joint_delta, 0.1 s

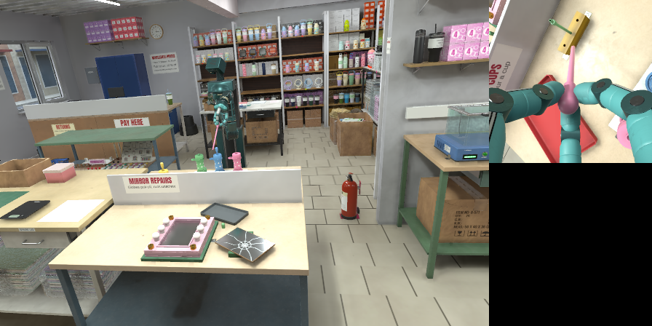R joints -19 56 131 -32 -111 168, 553 47 391, 54 -21 -82, -83 6 -56, 9, tips 0 -15 151, 11 6 150, -10 6 150. Torso joints 656. Base. Camera 2473 442 827, -93 -12 -35, -9 99 -9

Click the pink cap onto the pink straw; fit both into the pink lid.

R499499508503499496530t500535476i461478461m539478460 B471499557
